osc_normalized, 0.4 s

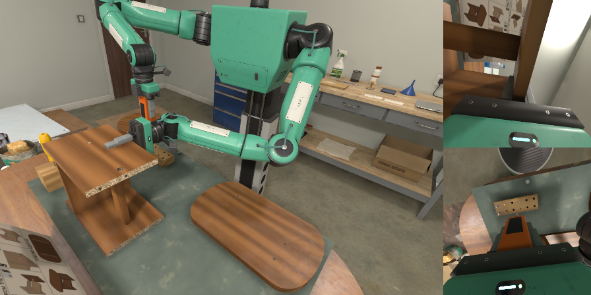R 465 -209 403, -1 0 -100, 9 100 0, 42. L 711 -63 414, 100 -9 0, 0 0 100, 16. Base. Camera 987 480 772, -71 -46 -53, -58 81 6

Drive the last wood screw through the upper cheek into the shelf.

[-0.161, 0.081, -0.020, -0.001, -0.002, -0.007, 0.42, 0.000, 0.000, 0.000, 0.000, 0.000, 0.000, 1.00, 0.000, 0.000, 0.000]
